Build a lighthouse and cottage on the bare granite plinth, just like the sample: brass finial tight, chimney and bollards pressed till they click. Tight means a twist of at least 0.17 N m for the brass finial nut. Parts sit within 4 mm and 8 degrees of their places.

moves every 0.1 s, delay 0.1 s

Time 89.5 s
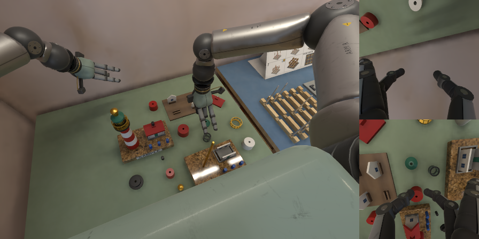C557 R519652359504599491535490407019t500481645i523600632m500517647r477602629e575548341 L411625389506582557400504504062t500540645i523402633m500461647r477404635e382551278 E479557

R463501548501500501500e444503509
R462507547e437507506
R463513544502501501500e433511501
R469515537e435514496
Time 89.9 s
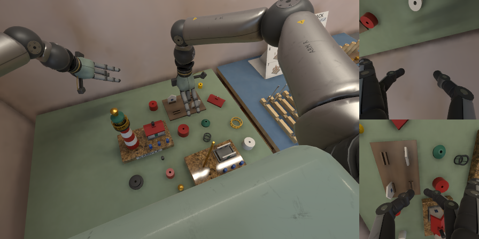C557 R505653378504600491535490407019t500481645i523600632m500517647r477602629e556549344 L411625389506582557400504504062t500540645i523402633m500461647r477404635e382551278 E479557

R475513530e438521492
R482511523e445524487
R488508515
R493503509
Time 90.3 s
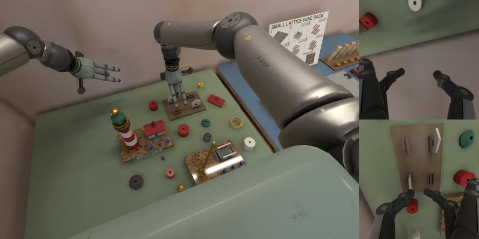C557 R493659393503600492535491407019t500481645i523600632m500517647r477602629e527558339 L412625388506582557400504504062t500540645i523402633m500461647r477404635e383551278 E479557

R497501504
hold
hold
R502499497
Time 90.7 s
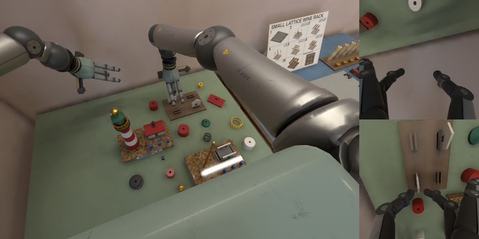C557 R491660396503600493535492407019t500481645i523600632m500517647r477602629e523561338 L412625388506582557400504504062t500540645i523402633m500461647r477404635e383551278 E479557

hold
hold
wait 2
R503499496
R504499495
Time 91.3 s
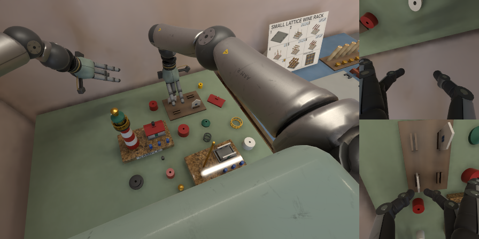C557 R491660396503600493535492407019t500481645i523600632m500517647r477602629e523561338 L412625388506582557400504504062t500540645i523402633m500461647r477404635e383551278 E479557

hold
hold
hold
R502504497t500502500i500503497m500498500
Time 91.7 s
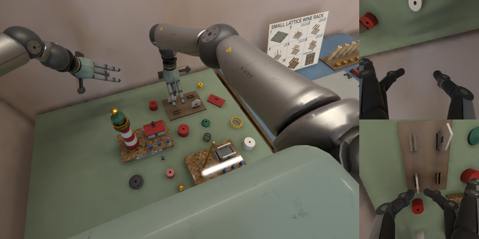C557 R491660395503600493535492407019t500481645i523600632m500517647r477602629e524560338 L412625388506582557400504504062t500540645i523402633m500461647r477404635e383551278 E479557

R501510496t500503499i500502498m500495498
R501516496t500508497i500500499m500488495r500496503
R502519497t500502499i500503497m500498499r500501500
R502516497t500505498i500502498m500493498r500498502
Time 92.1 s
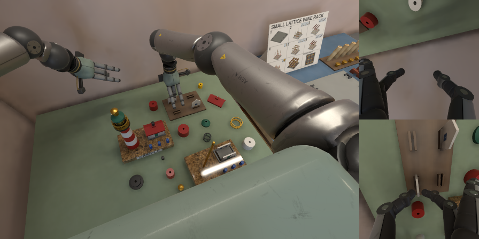C557 R491666395503600493535492407006t500486643i523597634m500510644r477600631e521566336 L412625388506582557400504504062t500540645i523402633m500461647r477404635e383551278 E479557

R502509497t500498502i500502498m500505503r500502498
R501504497501500501500i500502498r500501499
hold
Rm500503501
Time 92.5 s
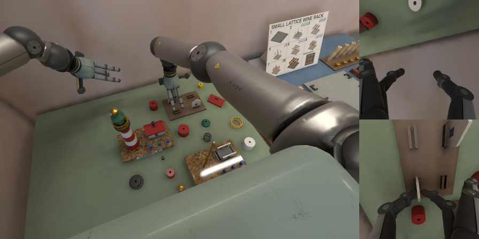C557 R491669395503600493535493407011t500484645i523596635m500513646r477602630e520569335 L412625388506582557400504504062t500540645i523402633m500461647r477404635e383551278 E479557

Rt500499500
Rt500503500i500507494m500498500
Rt500506500m500495500
hold
Rt500506500m500495500
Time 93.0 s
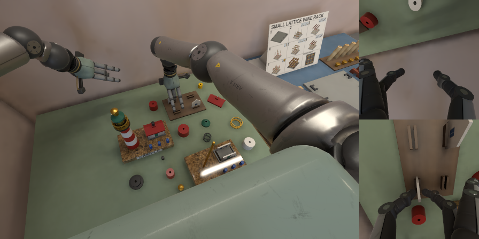C557 R491669395503600493535493407008t500486645i523600632m500512647r477602629e520568335 L412625388506582557400504504062t500540645i523402633m500461647r477404635e383551278 E479557

Rt500506500m500495500
Rt500506500m500495500
Rt500507497i500501499m500489495r500499501
Rt500514492i500498502m500477487r500495504
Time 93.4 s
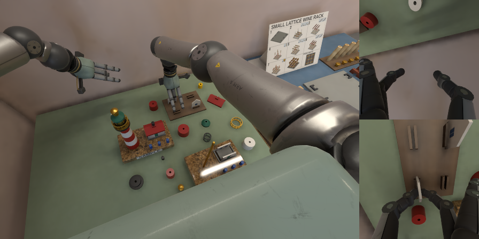C557 R491669395502600493535493407002t500490646i523601631m500510648r477602629e520568335 L412625388506582557400504504062t500540645i523402633m500461647r477404635e383551278 E479557

Rt500520487i500494505m500468479r500494505
Ri500492506m500470481r500494505
R502498496t500521489i500492506m500469481r500494505
R502493496t500520489i500494505r500493505
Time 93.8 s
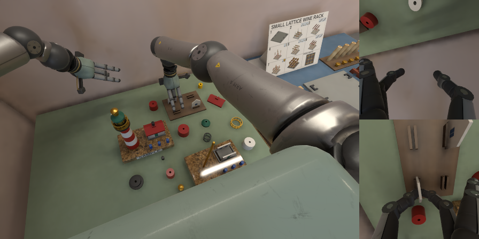C557 R491669395503600493535493407000t500492644i523594636m500508646r477596634e520568335 L412625388506582557400504504062t500540645i523402633m500461647r477404635e383551278 E479557

R503486497i500493504r500493505
R503481497i500495503r500493504
R504481494500499500500i500498501r500493504
R509483485499493501500r500493504e527487512
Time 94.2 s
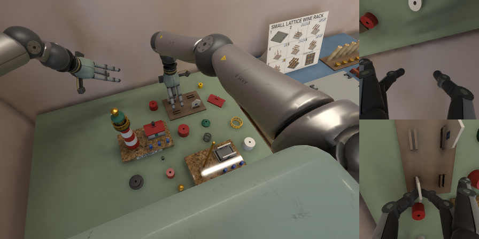C557 R491664395502600494535493407000t500492644i523584643m500508646r477588640e525562338 L412625388506582557400504504062t500540645i523402633m500461647r477404635e383551278 E479557

R514484477499487502500r500493504
R519486470498481503500r500493504
R521489463498477503500
R523490458497475504500
